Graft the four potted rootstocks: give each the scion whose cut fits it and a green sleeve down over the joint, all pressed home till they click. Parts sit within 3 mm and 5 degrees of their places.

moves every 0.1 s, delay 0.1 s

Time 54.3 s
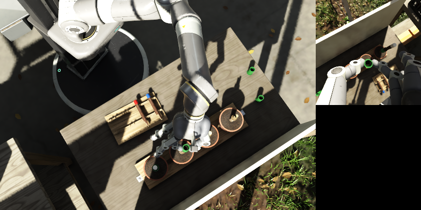C579 R520779267494588454400496506015t500479675i530594677m500518678r470608670e510763386

R500539500
R500542500e508530507
R500542500
R500538500
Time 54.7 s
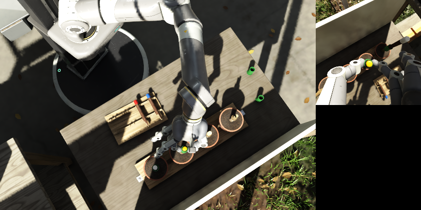C579 R520796267493588454400495506015t500479675i530594677m500518678r470608670e513773390

R500532500
R500524500
R500517500
R500514501
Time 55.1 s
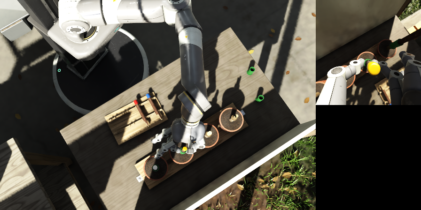C579 R520809267493588454400495506015t500479675i530594677m500518678r470608670e514782392

R500512501
R500516500
R500519499
hold
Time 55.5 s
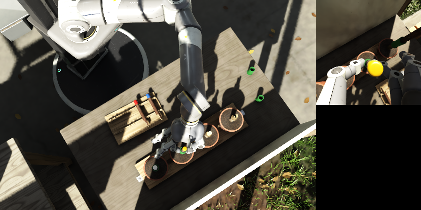C579 R520813268494588453400496506015t500480674i530594677m500518677r470608670e515784393

R500516500
R500511500
R500507500e500503498
R500506500e501506496
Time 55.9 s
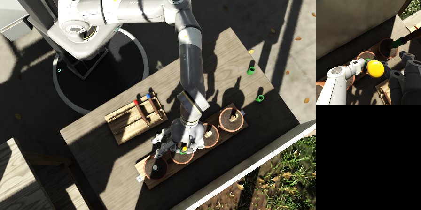C579 R520813267494588453400496506015t500480674i530594677m500518677r470608670e515784393

Re501505498
hold
hold
R500503500t500524489m500462480
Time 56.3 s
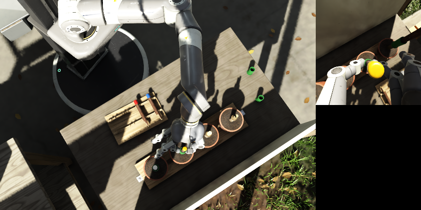C579 R520813267494588453400496506015t500480674i530594677m500518677r470608670e515785392

R500501500t500508497m500486495
R500499501t500499500m500500501
R500497502t500498500m500501500
R500492506500499500500t500498500m500502500
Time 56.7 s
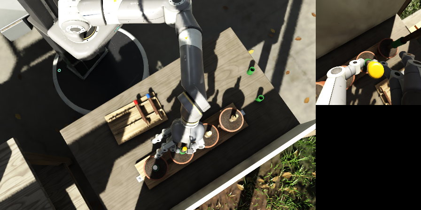C579 R520813268493588454400495506018t500478675i530594677m500519678r470608670e515784392

R499486511501497501500t500497499m500503499
R495482519501495501500t500493500i500515492m500507499r500508494
R490482526502494501500t500495501i500522487m500507500r500512491
R483485537502493501500t500496501i500522486m500505501r500512491
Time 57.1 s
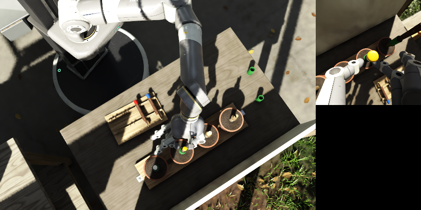C579 R519807272495589454400494501025t500475675i530597675m500523677r470610669e514781396

R476490546502492502500i500515489r500508493
R472499549502492502500i500510492r500505495e493503543
R472507549503492502500i500507495r500505496e492509542
R472517547503492502500r500505496e491514540
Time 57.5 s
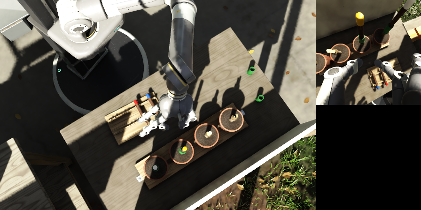C579 R512803289498589455401493491033t500471675i530619662m500528678r470619662e512779413

R472524544503492502500e490517539
R474531540503491502500r500504496e489520537
R477538535503491502500i500502498r500502498e489524532
R481545528502490502500i500502498e489527526
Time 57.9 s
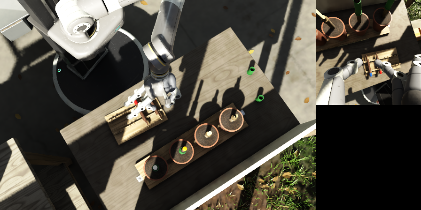C579 R498813311503591459403492475034t500471675i530623659m500528678r470623658e508787431

R485548521502490502500
R490543512502491502500
R495536504502492502500i500503497e498518501
R498525499502493501500
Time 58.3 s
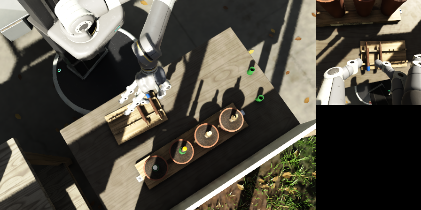C579 R492831321506592461408490462034t500471675i530622659m500528678r470624657e503798441

R500515497501495501500
R500507498501498500500
hold
hold
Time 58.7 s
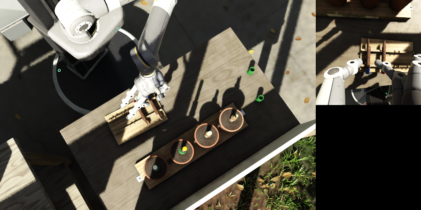C579 R491841320508593463412489454034t500471675i530622659m500528678r470624657e504802439

hold
R501510496t500504501i500502498m500495500
R501519492
R501520491t500505500m500494500
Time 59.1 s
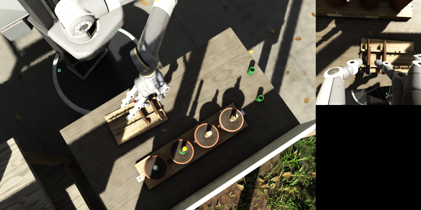C579 R491843320508593464412490454032t500471676i530622659m500527678r470624657e504802439

R501517493t500506500i500503497m500494500
R501512496t500506500m500494500
R501507497t500505500m500494500
R500503498t500506500m500494500
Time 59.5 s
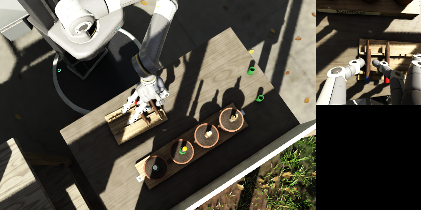C579 R492850317508593464412490454021t500477676i530621660m500521678r470624657e505805437

Rt500506500m500494500
Rt500501500m500499500
Rt500512495i500502498m500481491r500497503
Rt500524487i500499501m500463478r500493506
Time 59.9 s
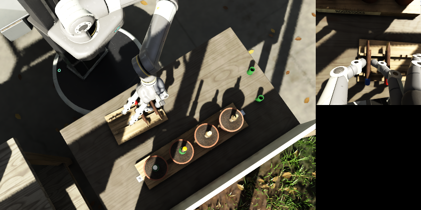C579 R492851316508593464412490454011t500482677i530621661m500516679r470624657e505806436

Rt500533481i500495504m500452467r500493506
Ri500493505m500453469r500492506
Ri500492506m500453469r500492506
R500498500500501499500t500531483i500492505r500492506
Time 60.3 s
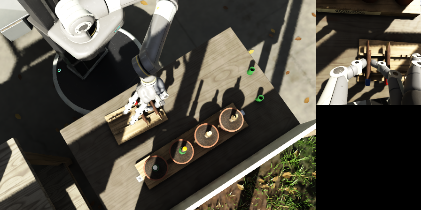C579 R492851316508593464412490454007t500484675i530615665m500514677r470617663e505806436

R500489500499508495500i500492505r500492505
R501479499498517489500i500493504r500492505e498486508
R505470498498525483500i500493504r500493504e497479509
R510464495498529479500i500493504r500492504e497473509
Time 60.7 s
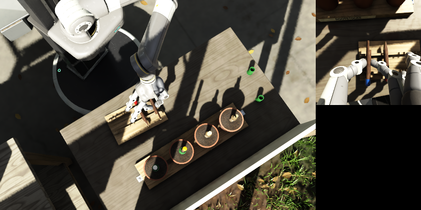C579 R492846316511591461406497466007t500484675i530606671m500514677r470607670e504802438

R514461492499530477500e496470509
R518460490500530476500i500496502r500494503e496471506
R522459488501529475500i500497501r500494503e496472504
R525460486501528475500e496476502
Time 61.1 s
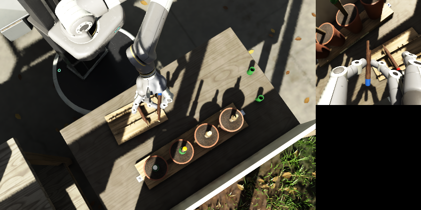C579 R499829313522585452405530511007t500484675i530600675m500514677r470599674e503789441

R527462485502528474500i500497501
R528463484503527473500
R529465483504526472500
R530468483505525471500
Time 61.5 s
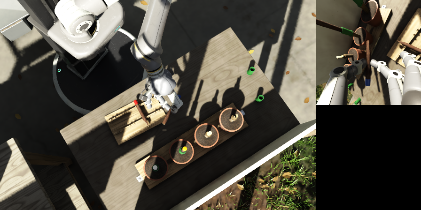C579 R511812306532576443437562547007t500484675i530596676m500514677r470595676e501778441

R531472483506524470500e498486497
R530475483507523470500
R529480483507521469500
R528484483508520468500
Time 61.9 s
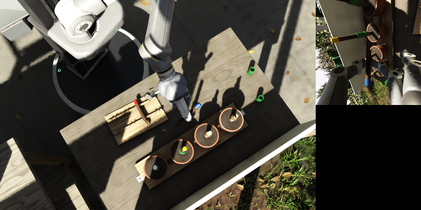C579 R524798298541565436491572568007t500484675i530596676m500514677r470595676e500770439

R526488484509520468500
R525492485510518468500e499490495
R522496486511516468500e500491494
R518500487511515468500e500492494
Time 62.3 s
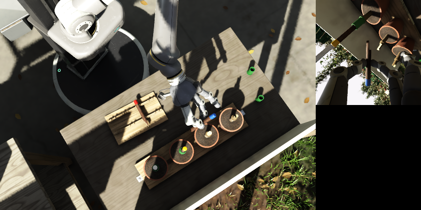C579 R537792290550552431545553572007t500484675i530596676m500514677r470595676e499763437

R513504490510513471500e499492495
R509506493509510475500e500495496
R505506494508507480500e502499496
R503506496506505485500e501499496
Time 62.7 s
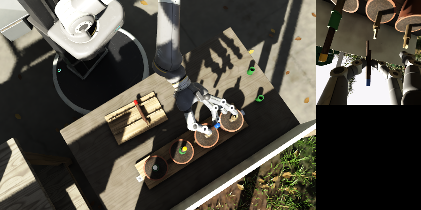C579 R543793286556540427574515565007t500484675i530596676m500514677r470595676e499760434

R501503498503503492500
hold
R500500500
hold
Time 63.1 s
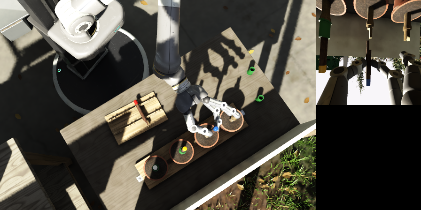C579 R544794284557536426579500562007t500484675i530596676m500514677r470595676e499759433

R500501500500500500500
R499505499500501499500
R498510499
R499514499
R500515500
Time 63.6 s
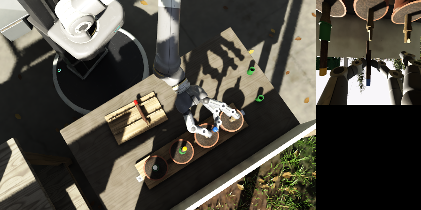C579 R544796284557535426579499561007t500484675i530596676m500514677r470595676e500761434

R500513500
R500512501
R500511500
R501508500
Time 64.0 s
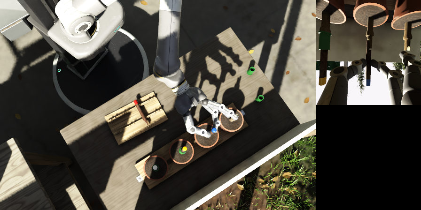C579 R544802284557535426579500561007t500484675i530596676m500514677r470595676e501765433

R500510500501500500500
R501512500e503508500
hold
hold
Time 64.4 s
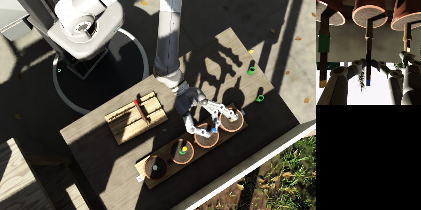C579 R544803284558534426579498561007t500484675i530596676m500514677r470595676e502767434

R501507499
R501504500
R500503500
hold
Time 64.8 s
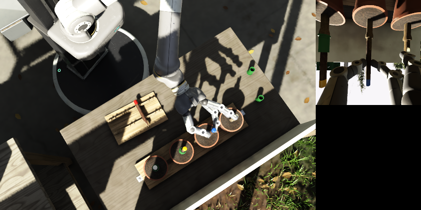C579 R544803284557534426579498561007t500484675i530596676m500514677r470595676e502766434

hold
R501502499t500516493m500473488
R500500500t500499500m500499500
Rt500498500m500501500
R498499502t500498500m500502500
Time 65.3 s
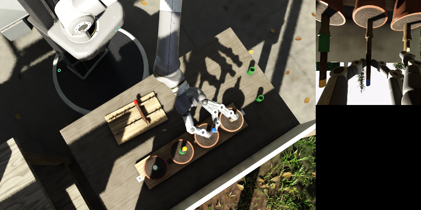C579 R544803284557535426579499561009t500483675i530596676m500515678r470595676e502766434

R495496508502500502500t500497499m500503499
R492494513503499503500t500492500i500508496m500508500r500508496
R492493517503499503500t500486500i500517491m500514500r500517491
R497495521504499504500t500488501i500517490r500520488e482481515
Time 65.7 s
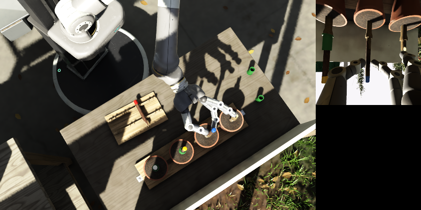C579 R543802287557538427579499561014t500480675i530596676m500518678r470595676e499761436

R505497529506499506500i500516489m500507500r500519487e477478518
R512499535507499507500i500513490r500513490e473475519
R524501539508498507500i500511492r500509492e474475516
R534505540508498508500r500505496e479480510
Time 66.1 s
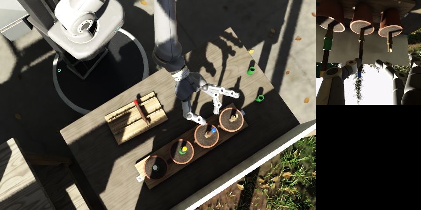C579 R544800300555548432578501563039t500468676i530617663m500530678r470619662e489752444

R542509536508498508500i500503497r500503497e489490504
R546511531508498507500e501500498
R548513526508497507500i500503497e511508494
R549514522507497507500i500505496r500505496
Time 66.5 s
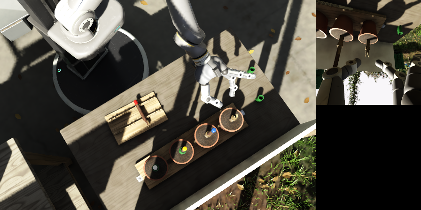C579 R559803315551560439576501565040t500467676i530622660m500531678r470624658e484747446

R550517517507498506500r500505496
R551520513507498506500i500503497
R550523509508497506500
R548526506508497506500
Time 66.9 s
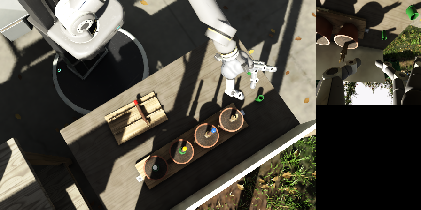C579 R584812325545573449573502568040t500467676i530625657m500531678r470624658e493754439

R543531502508497505500
R536535500508497505500
R524534499507497504500
R514532498505497503500
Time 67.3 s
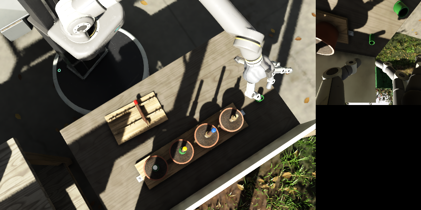C579 R603826326539582459571502571040t500467676i530625657m500531678r470625657e504762423

R506529499504498502500
R502524499503499501500
R500514499
R500504499501499500500
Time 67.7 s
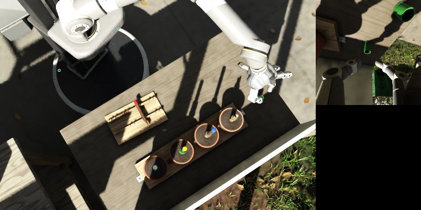C579 R607839326536586465569500572040t500467676i530625657m500531678r470625657e508767416

hold
hold
R498510500t500505500m500495500
R496520499
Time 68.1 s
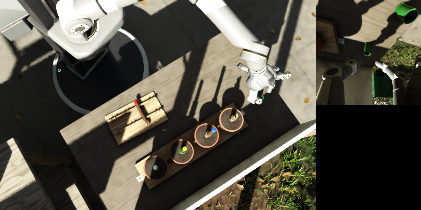C579 R607840326537587466568500573040t500467676i530625657m500531678r470625657e509768416

R497523499m500495500
R500518499t500505500m500495500
R500513500t500505500m500495500
R500508500m500495500e501508503
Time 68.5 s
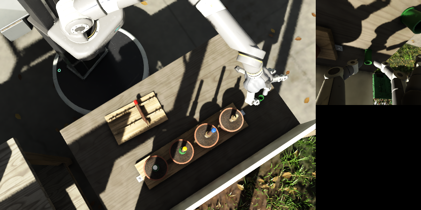C579 R606849326536587466568500573029t500472676i530625657m500525678r470625657e510771416

Rt500505500m500495500e501506502
R500501500t500505500m500495500
Rt500499500m500499500
Rt500511496i500496503m500481493r500498502
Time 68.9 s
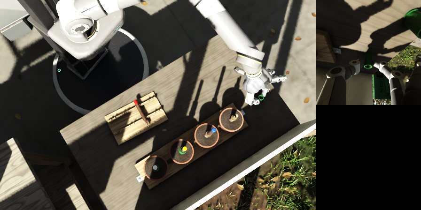C579 R606851326537587466568500573020t500477676i530625657m500520678r470625657e510773417

Rt500523490i500493506m500464481r500495505
Rt500533483i500493506m500453470r500492507
Ri500492506r500492507
Rt500532483i500492506m500453470r500492506
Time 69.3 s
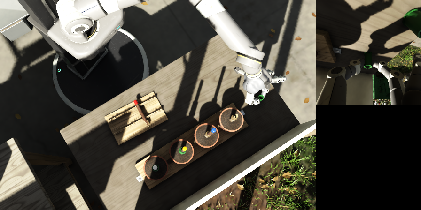C579 R606851326537587466568500573016t500479675i530620660m500518677r470622660e510773417

R499497500i500492506r500492506
R498483499500499500500t500531484i500492505r500493505
R495467497500498500500i500492505r500493505
R490454493500497500500i500492505r500496503
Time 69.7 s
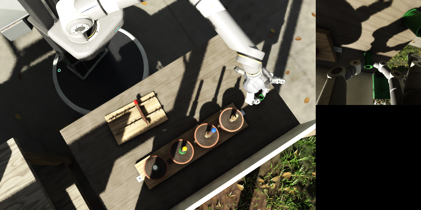C579 R606848325537587466568500573015t500480674i530610668m500518677r470611668e510772417

R485447490501497500500i500492505
R482445487501498500500i500492504r500500499
R479446484500498500500
R477448483500497500500
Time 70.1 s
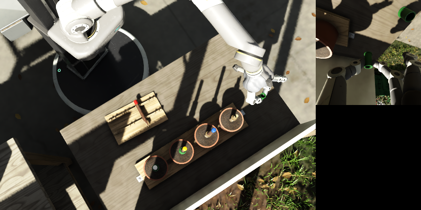C579 R599825321539587468565499576015t500480674i530600674m500518677r470607671e505757415

R475448482i500497501
R473450481501498501500
R472452480501497501500
R469454478500497500500
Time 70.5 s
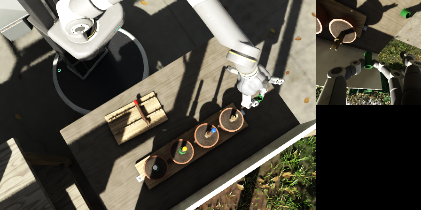C579 R588803314540587470562499579015t500480674i530596676m500518677r470602674e498743411

R467455476500498500500
R465458475501498500500e484478484
R463463473501497500500
R460468471500497500500
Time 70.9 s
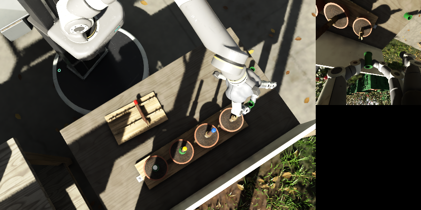C579 R576785305541587472559499581015t500480674i530595676m500518677r470602674e490731405

R457473469500496500500
R457484469501496500500
R460495471501496499500
R471503479500497499500
